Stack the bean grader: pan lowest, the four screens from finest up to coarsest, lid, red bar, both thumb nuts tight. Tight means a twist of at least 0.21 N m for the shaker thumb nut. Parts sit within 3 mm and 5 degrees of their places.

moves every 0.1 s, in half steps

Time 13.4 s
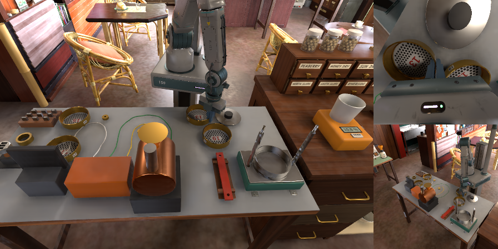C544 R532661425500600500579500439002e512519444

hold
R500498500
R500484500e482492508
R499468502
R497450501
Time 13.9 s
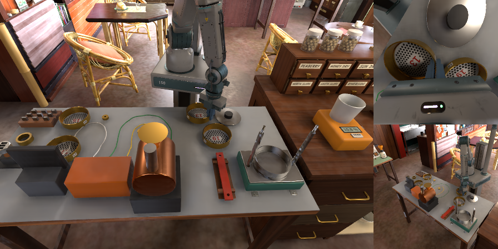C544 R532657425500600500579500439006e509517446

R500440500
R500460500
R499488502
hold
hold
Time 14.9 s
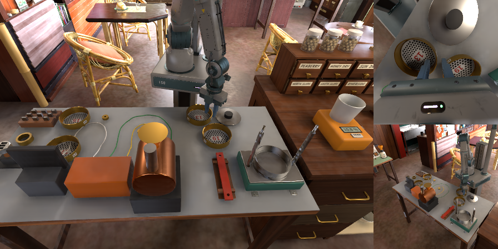C544 R532653425500600500579500439030e504513450

R502542496
R501542498
R500534500
R500524500
R500512500
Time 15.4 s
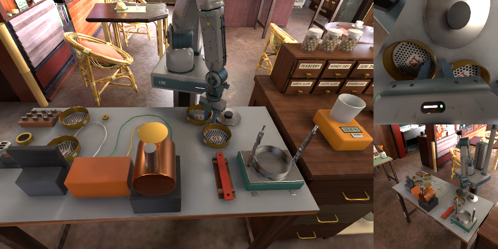C544 R533662425500600500579500439030e511519443

hold
hold
R500498500500500500470
hold
hold
hold
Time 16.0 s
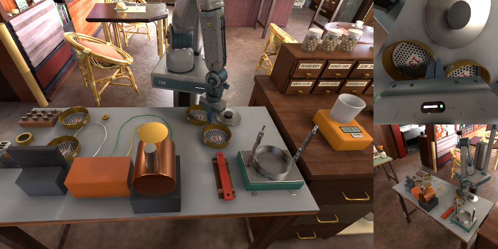C544 R533662425500600500579500439002e511519443

R500498500
R500484500
R500468500
R499450502
R499440502
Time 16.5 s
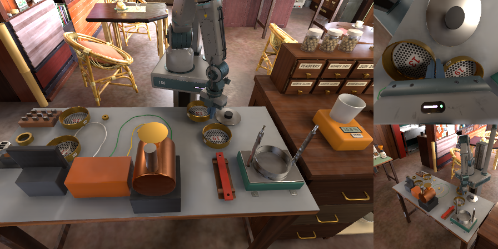C544 R533654425500600500579500439002e507515448

R500458500
hold
R501500498
hold
R500494500500498500500
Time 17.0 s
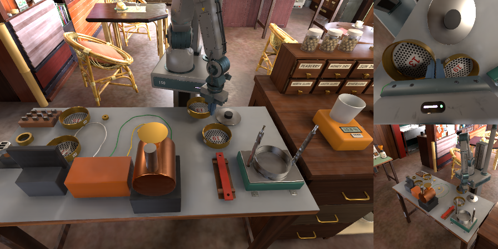C544 R533650425500600500579500439002e504512451

R509478495499488502500
R517462490501476503500
R522466488502468501500
R525478486502464501500e483502493
R528488485500462500500
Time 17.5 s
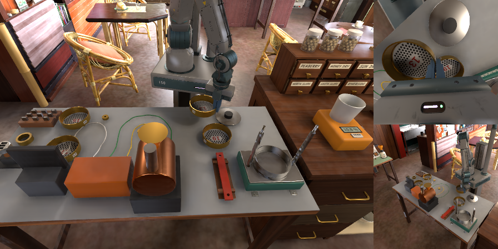C544 R538643422499600500592501461002e501511453

R528492484500460500500
R528492485500460500500
R528492484500462500500
R528494485500462500500
R528494485502462501500
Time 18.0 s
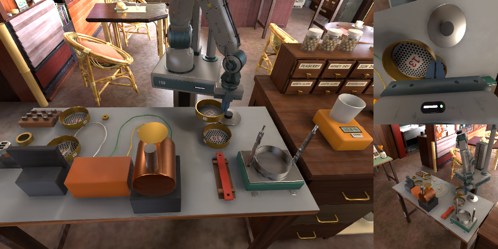C544 R546641418500600500600500498002e500513449

R528492485500462500500
R526490485500462500500
R526490485500462500500
R526490485500462500500
R528490485500462500500
